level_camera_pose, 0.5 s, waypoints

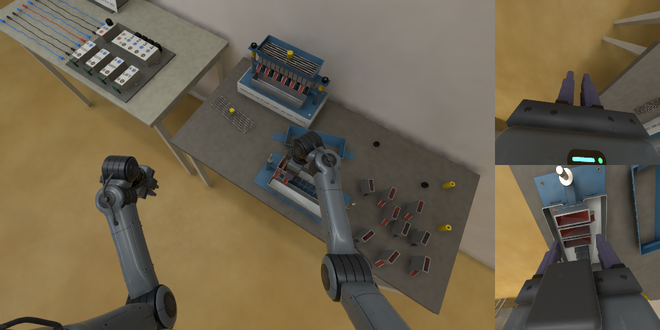R 179 808 298, 0 100 0, 55 0 83, 68. L -332 760 202, 0 100 0, 17 0 99, 17. Base. Camera 966, 0 93 36, 100 0 0
R545702324500600500555500583068 L417690301500600500517500599017 B500500500

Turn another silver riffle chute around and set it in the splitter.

R561697313500600500555500583068
